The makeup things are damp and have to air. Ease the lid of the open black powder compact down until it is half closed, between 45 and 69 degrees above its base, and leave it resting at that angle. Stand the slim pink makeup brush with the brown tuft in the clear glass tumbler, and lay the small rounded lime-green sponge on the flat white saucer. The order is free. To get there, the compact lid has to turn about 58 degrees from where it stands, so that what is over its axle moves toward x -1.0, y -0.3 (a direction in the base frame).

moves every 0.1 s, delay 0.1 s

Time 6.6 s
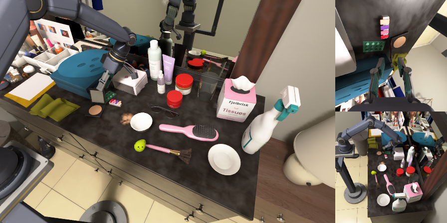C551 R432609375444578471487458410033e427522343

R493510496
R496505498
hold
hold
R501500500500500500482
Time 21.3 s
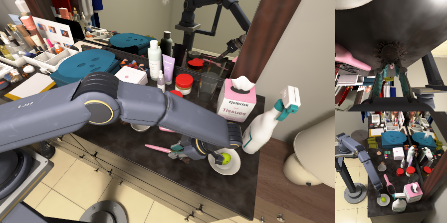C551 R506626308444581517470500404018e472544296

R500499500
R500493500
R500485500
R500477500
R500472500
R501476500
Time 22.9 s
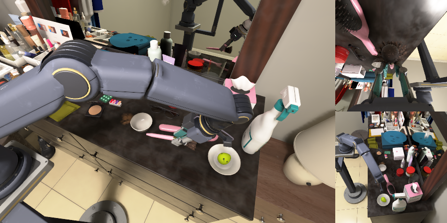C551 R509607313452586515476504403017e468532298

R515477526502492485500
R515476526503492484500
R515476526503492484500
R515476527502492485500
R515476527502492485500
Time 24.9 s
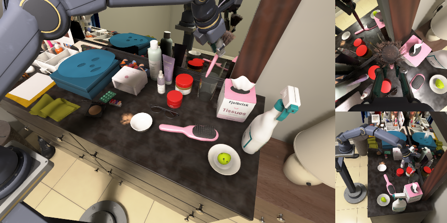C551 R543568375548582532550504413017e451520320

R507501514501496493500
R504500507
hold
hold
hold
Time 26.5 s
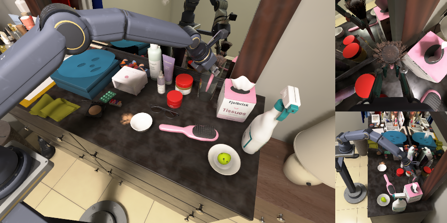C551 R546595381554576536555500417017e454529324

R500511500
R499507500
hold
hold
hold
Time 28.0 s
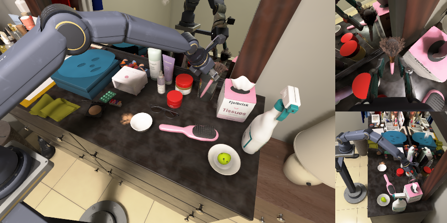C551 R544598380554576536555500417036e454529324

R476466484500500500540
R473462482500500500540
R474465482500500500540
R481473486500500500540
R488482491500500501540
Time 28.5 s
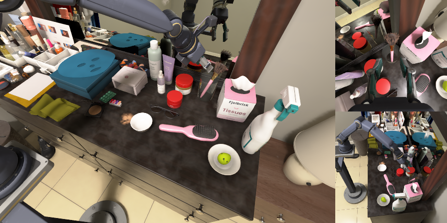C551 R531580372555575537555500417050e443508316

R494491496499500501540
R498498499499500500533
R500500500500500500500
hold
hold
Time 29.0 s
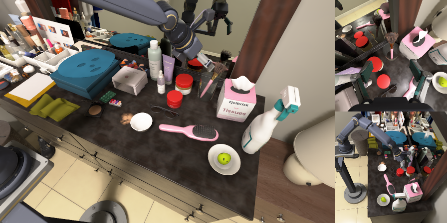C551 R529576370554576536555500417093e439504314

hold
hold
hold
hold
hold
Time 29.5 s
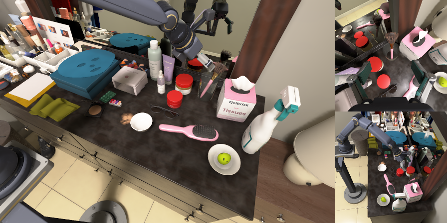C551 R529576370554576536555500417096e439504314

hold
hold
hold
hold
hold
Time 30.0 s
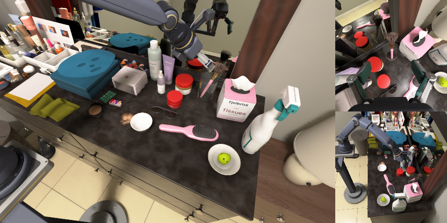C551 R529576370554576536555500417096e439504314

done
